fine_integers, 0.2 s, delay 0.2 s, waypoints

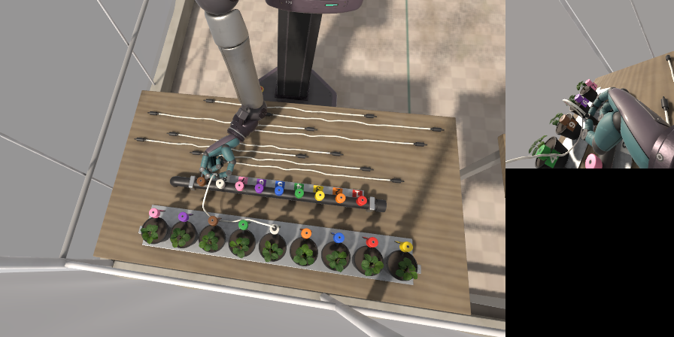R 657 -178 108, 95 16 -26, 17 -98 1, 1, tips 18 35 105, 19 57 107, 7 45 62, -10 43 56, -22 42 51. Base. Camera 867 10 909, -30 -11 -95, -14 99 -7
65740,-17785,10786,-24107,-2227,-18512,73,1818,3532,10537,1911,5691,10720,656,4520,6197,-1023,4346,5554,-2200,4191,5054,0,0,0

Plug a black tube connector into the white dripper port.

66448,-17608,9900,-23903,-1950,-18785,76,1931,4774,9992,2107,4302,9833,660,4527,6108,-1036,4366,5545,-2226,4161,5078,-15,-28,0
